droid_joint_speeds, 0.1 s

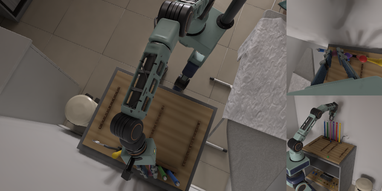R joints -2 45 16 51 17 62 -28, 728 242 354, 28 50 -82, 60 -75 -26, 21. Torso joints 394. Base. Camera 647 159 1100, -17 -14 -97, -60 80 -1

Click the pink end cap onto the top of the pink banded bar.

[0.00, -0.01, 0.01, 0.07, 0.01, -0.06, -0.02, 1.00, 0.000, 0.000, 0.000, 0.00]
